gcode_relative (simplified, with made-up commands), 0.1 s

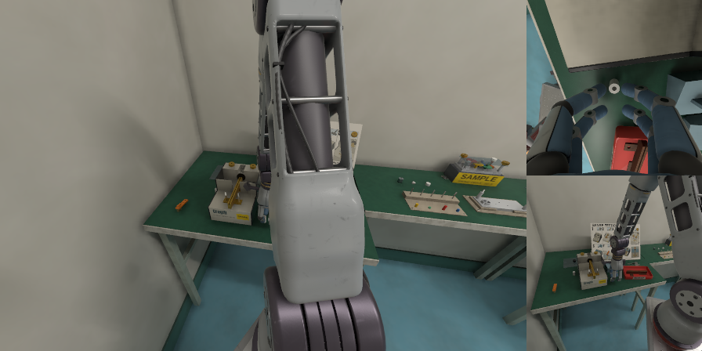R 569 -272 833, 0 0 -100, 40 -92 0, 20, tips 18 -18 147, 18 18 147, -18 20 147, -18 -19 147. Base. Head -50 37. Camera 270 123 1388, 51 -62 -60, -77 -64 0

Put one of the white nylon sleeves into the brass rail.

G91 G1 X0.0 Y0.0 Z0.0 A0.0 B0.0 C0.0 S10.4
M100 (thumb) 0.0 2.3 0.6
M100 (index) 0.0 -3.2 0.1
M100 (middle) 0.0 2.1 0.0
M100 (ring) 0.0 -3.1 0.1
